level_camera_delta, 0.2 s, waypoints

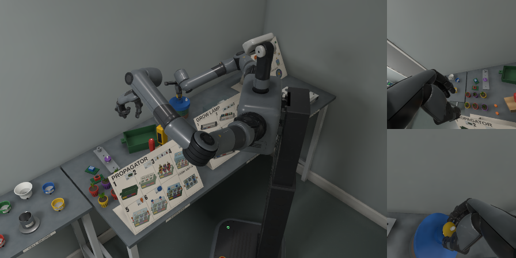R -104 1207 1785, 1 100 0, -9 0 100, 31, tips 17 21 124, 26 69 125, 6 68 125, -14 43 56. L -265 855 1132, 0 100 0, 98 0 -21, 33, tips 17 -22 124, 26 -72 125, 6 -71 124, -13 -40 67. Base. Camera 1366, -1 64 77, 100 1 0

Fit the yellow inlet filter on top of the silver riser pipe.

R503484499500500501503t500499500i500501500m500501500r500500500 L500500500500500500499t500500500i500501500m500500500r500500499 B500500500
